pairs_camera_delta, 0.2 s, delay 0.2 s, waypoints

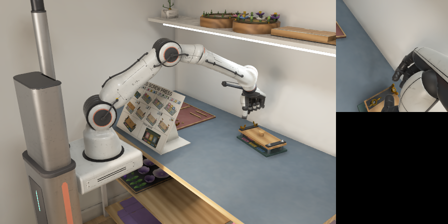R 410 23 1718, 3 92 40, 47 -37 81, 21, tips 24 37 155, 24 97 157, 9 62 105, -14 57 94, -31 56 85. Base. Camera 799, -1 -92 -38

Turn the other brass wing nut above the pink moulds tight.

position x=-5 y=+16 z=+0 rotation rx=+0.6 ry=-29.2 rz=-11.3 grip=-1 thumb thumb_x=-1 thumb_y=-1 thumb_z=+1 index index_x=+0 index_y=+0 index_z=+0 middle middle_x=+0 middle_y=+0 middle_z=-1 ring ring_x=+0 ring_y=+0 ring_z=+0 little little_x=+0 little_y=+0 little_z=+0 | base forward=+0 left=+0 turn_left=+0.0
